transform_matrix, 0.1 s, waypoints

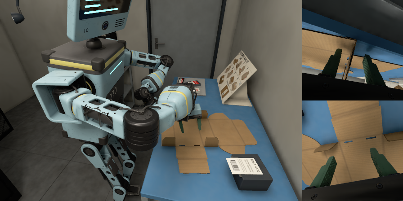R 476 -103 123, 21 2 -98, -97 -11 -21, 70. L 332 112 28, 65 7 -75, -10 99 0, 44. Base. Camera 408 -733 672, -16 83 -53, 99 16 -4
right matrix: 0.109 -0.972 0.206 0.476 -0.994 -0.108 0.016 -0.103 0.007 -0.207 -0.978 0.123; gripper: 0.070
left matrix: -0.749 -0.104 0.654 0.332 -0.078 0.995 0.069 0.112 -0.658 0.000 -0.753 0.028; gripper: 0.044
base: 0.000 0.000 0.000

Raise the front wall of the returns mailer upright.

right matrix: 0.106 -0.973 0.205 0.475 -0.994 -0.105 0.016 -0.103 0.006 -0.206 -0.979 0.122
left matrix: -0.750 -0.104 0.653 0.332 -0.078 0.995 0.069 0.111 -0.657 0.001 -0.754 0.027; gripper: 0.003
base: 0.000 0.000 -0.001
